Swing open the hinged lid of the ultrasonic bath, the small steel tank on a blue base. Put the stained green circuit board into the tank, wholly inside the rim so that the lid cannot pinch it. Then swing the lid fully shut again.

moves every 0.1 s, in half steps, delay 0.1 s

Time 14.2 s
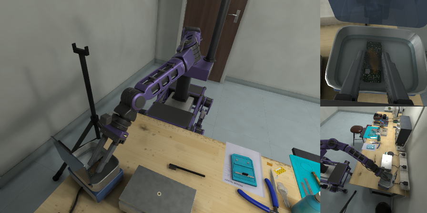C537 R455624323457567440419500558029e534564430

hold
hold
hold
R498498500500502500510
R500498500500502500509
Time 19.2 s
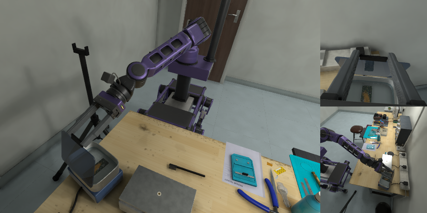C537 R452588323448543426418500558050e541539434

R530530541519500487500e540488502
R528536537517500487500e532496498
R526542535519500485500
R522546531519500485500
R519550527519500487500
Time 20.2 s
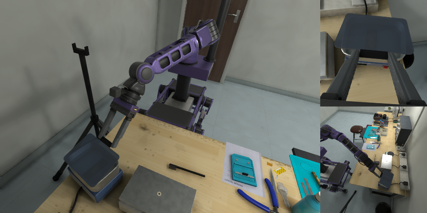C537 R463611338463576447419501558050e548543432

R500524502508500496500
R500516500504500498500
R498508498502498498500
R498508498
R498508500502500498500
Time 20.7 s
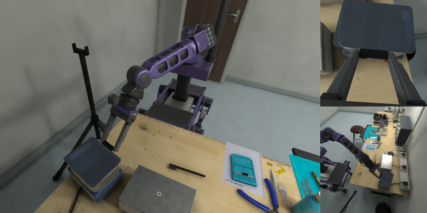C537 R464615339465580451418500558050e546546431

R498506500
R498506498
R498506498500500498500
R498506498
R498504498500500500500
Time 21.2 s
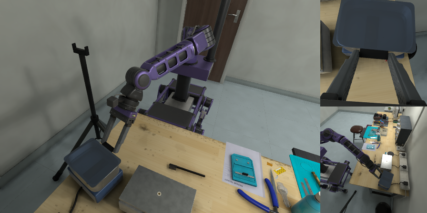C537 R464617339467581452419501558050e545547431

R498504498
R498504500
hold
hold
hold
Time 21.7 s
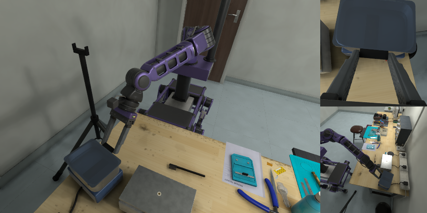C537 R464618339466581452419501558050e545548431

R498500500500500500510
hold
R500500498
hold
R504492506500498500520
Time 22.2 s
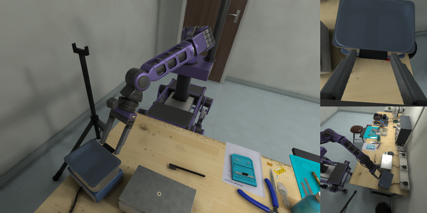C537 R464618339466581452419501558060e545548431

R513478517
R523460529500500500500
R532446540
R535438550
R537436550
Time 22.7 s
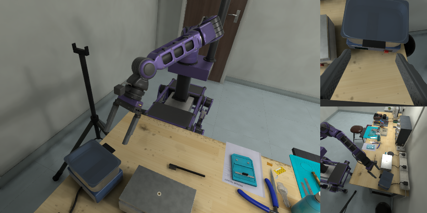C537 R470607348467581451418501558080e555535435

R530448543
R522462531
R511478517e513474515
R506492506
hold
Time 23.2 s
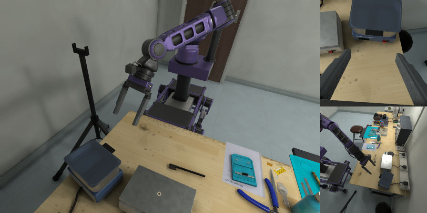C537 R475598355467581452418501558080e561525440

R500502500
hold
hold
hold
hold
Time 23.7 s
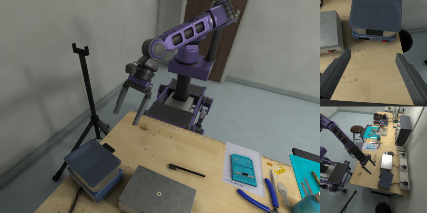C537 R475598355467581452418501558080e561525440

hold
hold
hold
hold
hold
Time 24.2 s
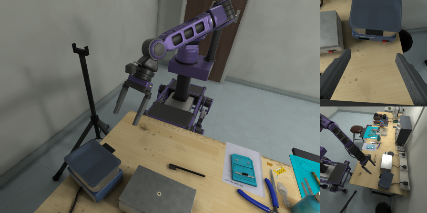C537 R475598355467581452418501558080e561525440

hold
hold
hold
hold
hold
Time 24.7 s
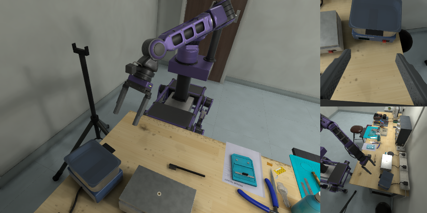C537 R475598355467581452418501558080e561525440

done
